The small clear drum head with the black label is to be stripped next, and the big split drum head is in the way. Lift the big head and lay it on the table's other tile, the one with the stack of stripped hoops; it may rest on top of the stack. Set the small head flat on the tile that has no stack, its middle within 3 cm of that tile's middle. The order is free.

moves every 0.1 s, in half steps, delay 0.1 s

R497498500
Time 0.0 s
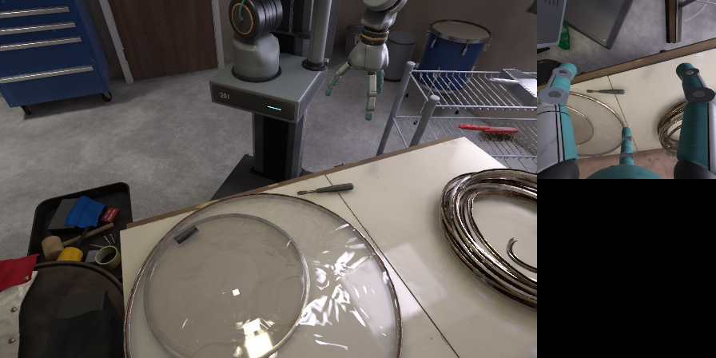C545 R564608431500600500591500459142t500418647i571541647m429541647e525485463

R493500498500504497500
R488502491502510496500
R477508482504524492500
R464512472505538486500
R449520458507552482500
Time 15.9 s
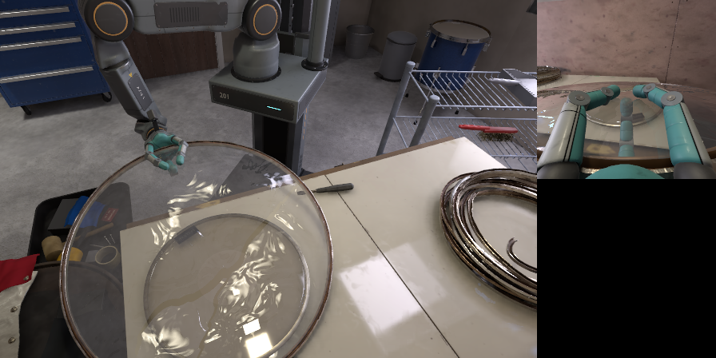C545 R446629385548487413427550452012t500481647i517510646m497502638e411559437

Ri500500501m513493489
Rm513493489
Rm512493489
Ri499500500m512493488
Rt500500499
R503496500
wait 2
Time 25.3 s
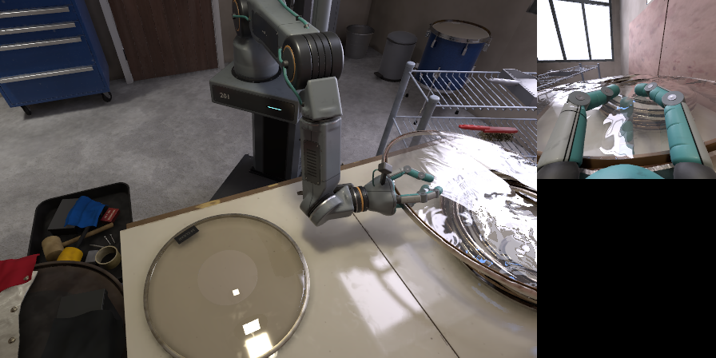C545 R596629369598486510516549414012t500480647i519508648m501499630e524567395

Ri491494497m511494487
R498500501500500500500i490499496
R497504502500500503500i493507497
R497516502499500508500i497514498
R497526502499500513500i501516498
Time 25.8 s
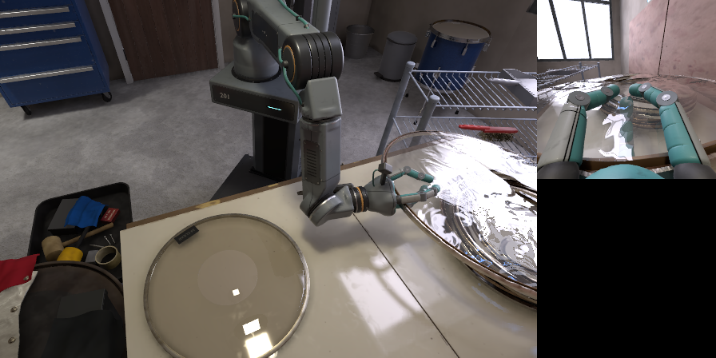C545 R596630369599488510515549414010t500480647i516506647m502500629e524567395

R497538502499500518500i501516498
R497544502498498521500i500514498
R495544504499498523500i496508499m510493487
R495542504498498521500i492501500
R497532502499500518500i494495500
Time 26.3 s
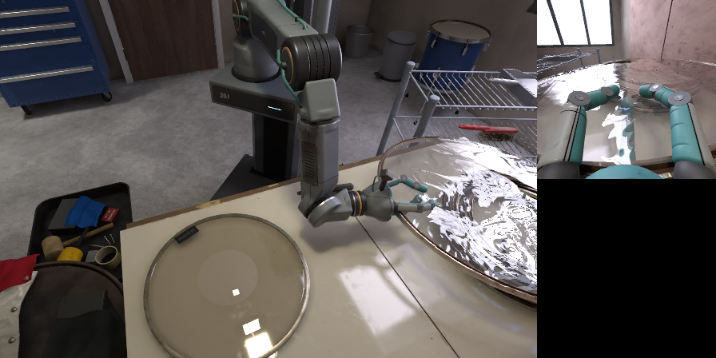C545 R596640369599502511509550414017t500480647i521517646m503500628e523568395

R498524501498500514500i495494500
R498512501i495494499
Ri494496499m510494487
hold
hold
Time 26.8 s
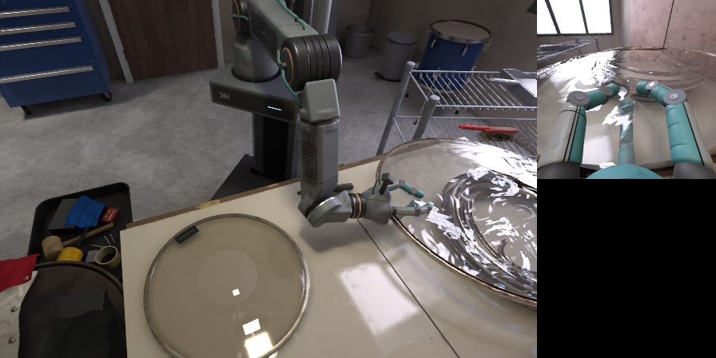C545 R596644369599508511506550413017t500479648i522510648m503498627e523568395

Rm510494487
hold
hold
R497498502
hold
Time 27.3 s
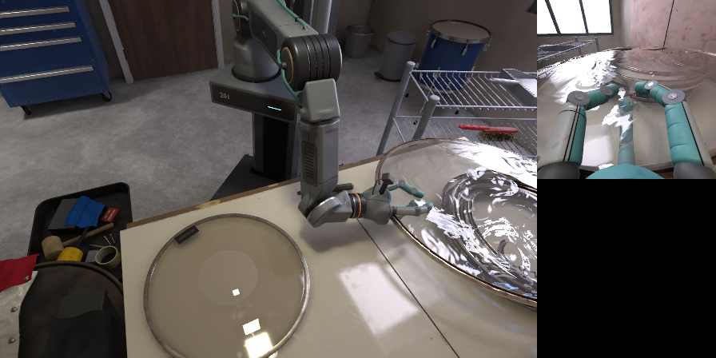C545 R596644369599508511506550413017t500479648i522509648m503498626e523568395

hold
hold
hold
R498496501
Rt500489499i505507499m469518522
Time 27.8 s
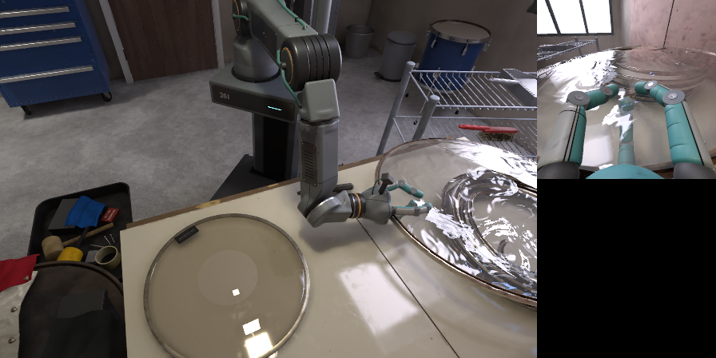C545 R596644369599508511506550413017t500479648i522509648m503498626e523568395

Rt500474498i518515498m448530521
R498498501t500464496i528521496m439536516
R498498501t500477498i521513498m452528500
Rt500492500i510505500m470517494
Rt500502501i501499501m485509495
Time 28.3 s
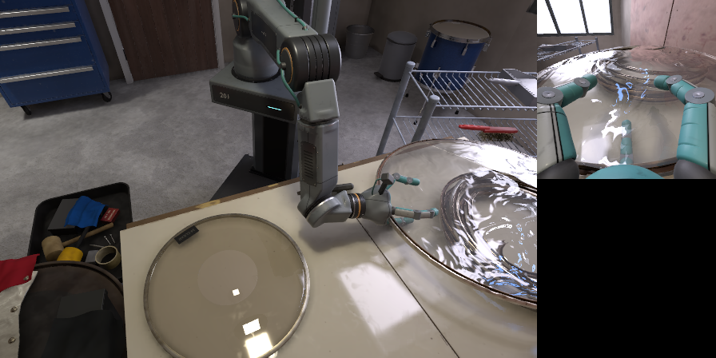C545 R595644369599508511506550414102t500446645i546527645m440535645e523568395

Rt500503501m496503498
Rm501500500
Rm504498501
Rm507496502
Rm510495502
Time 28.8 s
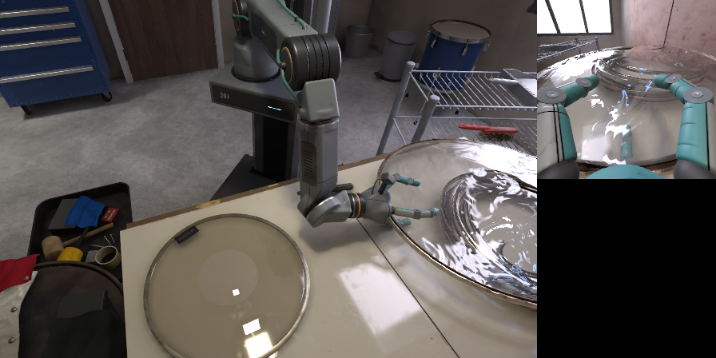C545 R595644369599508511506550414098t500449646i545525646m441534645e523568395

Rm511494502
Rm511494501
Rm509494500
Rm507495500
Rm505496500
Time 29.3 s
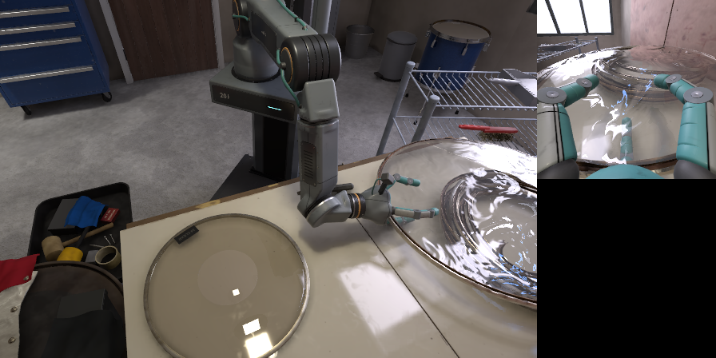C545 R595644369599508511506550413087t500449646i545525646m456526646e523568395

hold
R498500501
R498502501
R498504501
R500504500501500502500m500501500
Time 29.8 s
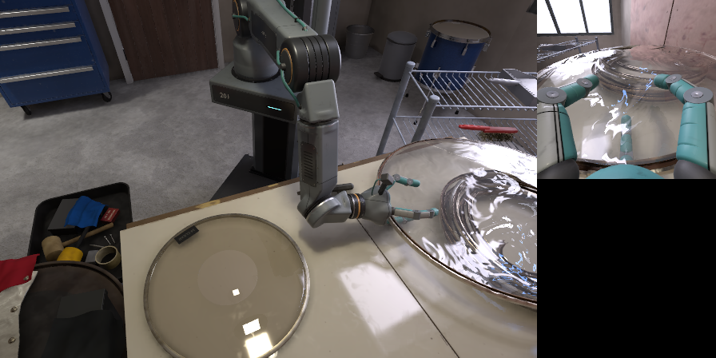C545 R595644369599508511506550414085t500449646i545525646m458524646e523569395

R500504500
R498504501m499501500
R498504501498502501500m498501501
R496504501m498501501
R496504501
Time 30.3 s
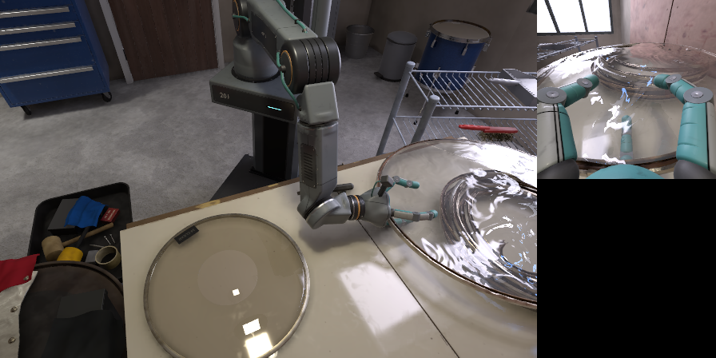C545 R595646369599509510505550413086t500449646i545525646m457525647e523570395

R490502500
R482502499
R469500498m500500499
R453498497
R439496495
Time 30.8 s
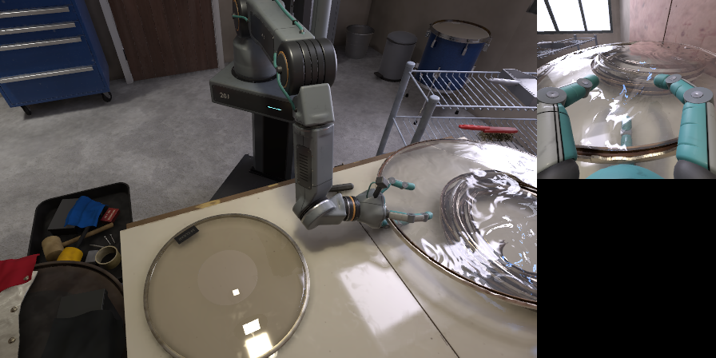C545 R591647368599509510504550413086t500449646i545525646m456525647e520570394

R425496493
R417496492
R408494490500500503500
R401490491496500505500
R393486489493498510500
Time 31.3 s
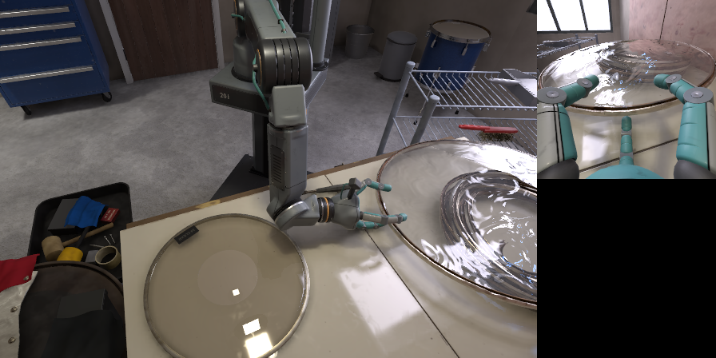C545 R573646366599510510503549413086t500449646i545525646m456525646e507568392

R380482489486498515500
R369474487479498523500
R358470486476500528500
R353466486472500533500
R349466487471500534500
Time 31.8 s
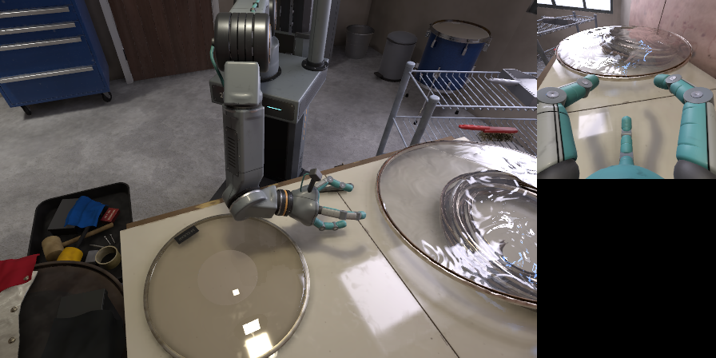C545 R546642363596527507496537407086t500449646i545525646m456525646e487554393

R349464487471498534500
R348466485471498534500
R348472485471498534500
R349480487472500533500
R349490487474500532500
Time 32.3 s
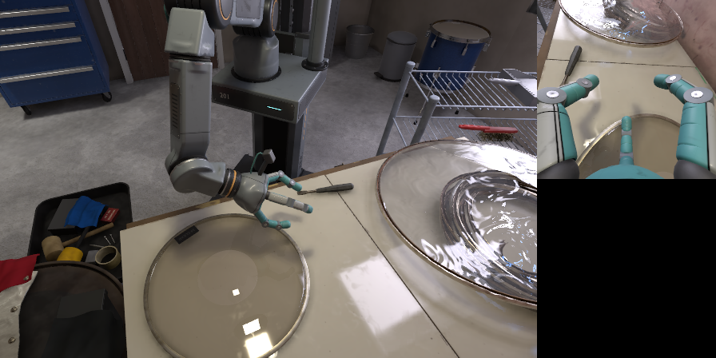C545 R513637360586550499490514401086t500449646i545525646m456525646e470538401

R349500487475500531500
R348508485476500528500
R348512485476500528500
R348516485477500527500
R349516487477500527500
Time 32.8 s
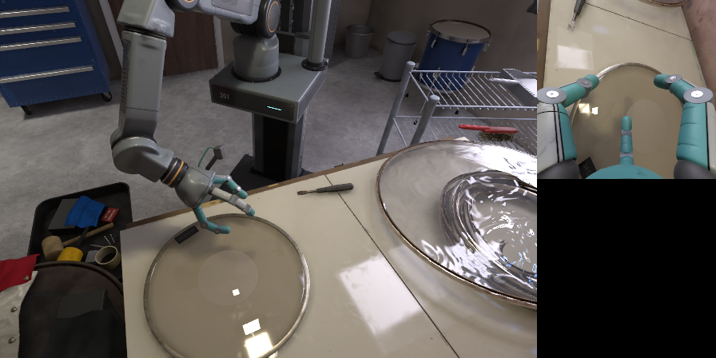C545 R480639357574566488489494401086t500449646i545525646m456525646e455535408

R349518487477500527500
R352516488476500528500
R359520487477500527500
R376526490481500524500
R402536492484500522500
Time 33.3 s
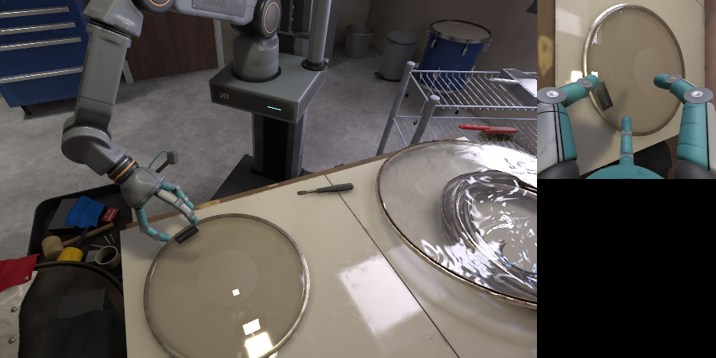C545 R449644354561576477493477403086t500449646i545525646m456525646e442539413

R432540495487502517500
R463544497491500512500
R483540500493500508500
R496534501
R500522500
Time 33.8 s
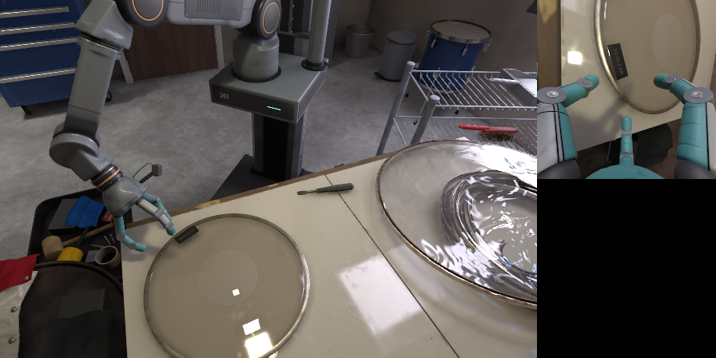C545 R440653353555579472495470405086t500449646i545525646m456525646e438545414

R501510502
hold
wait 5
R503498500
hold
hold
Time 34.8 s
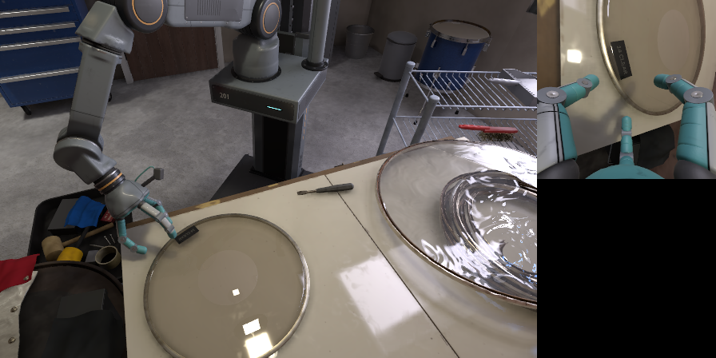C545 R440654353554579472495469405086t500449646i545525646m456525646e438546413

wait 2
R501502502
R501506502
R501510502
R500510500
R500508500
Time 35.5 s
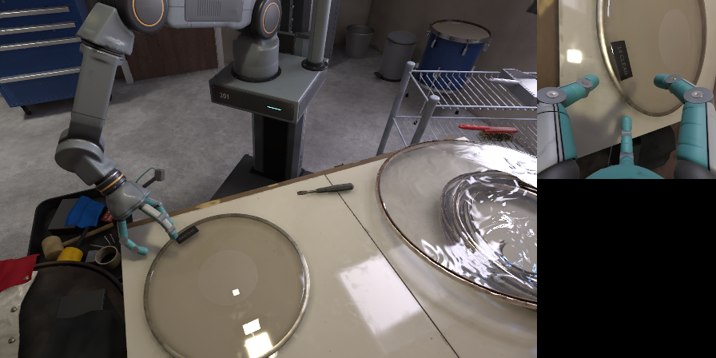C545 R441656353554579472495469405086t500449646i545525646m456525646e437548413

R500508500
R500508503
R500510503
R501498502
Rt500500501
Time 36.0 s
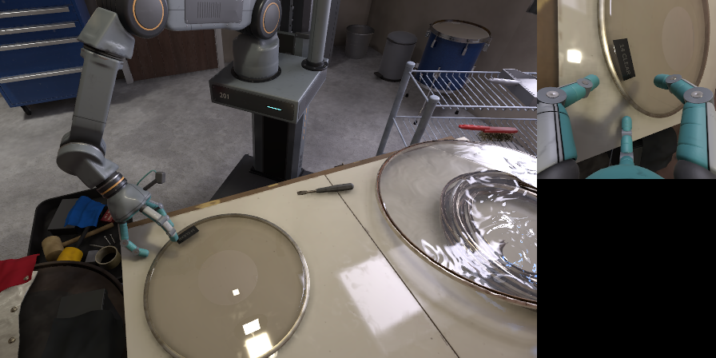C545 R440657353554579472495470405086t500449646i545525646m457526646e437549413

Rm499499501
hold
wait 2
R503498500
R506498498
R515498494t500499500
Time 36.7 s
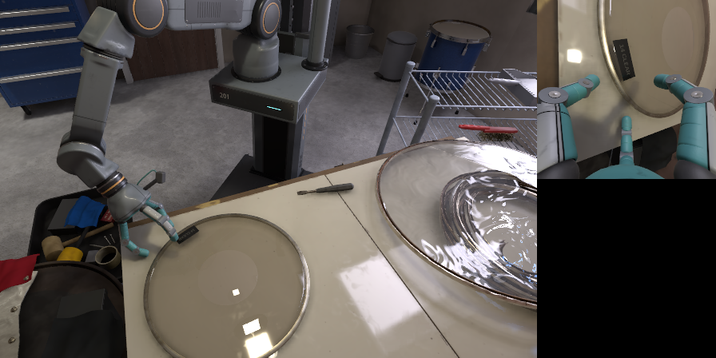C545 R441657353554579472495469405086t500449647i545525646m456526647e438548412

R524498489m500500499
R537496483
R545496477
R554496472
R560498471
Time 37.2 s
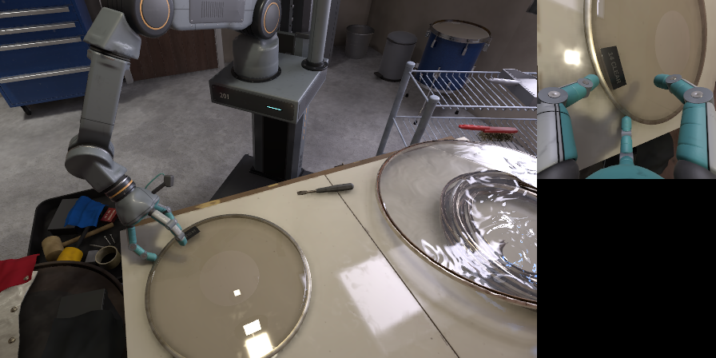C545 R448657349554579472495469405087t500449647i545525646m456526646e442547410

R563498468m500500501
R565498467
R565498467t500501500
R562498469499502498500m501500500
R554498472
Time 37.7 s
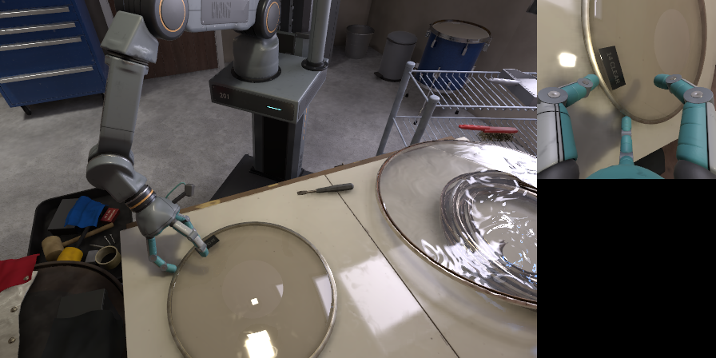C545 R462657341554579472495470405087t500449647i545525646m455526647e451547405

R545498477
R533498483
R523496491
R512496496t500500499
hold
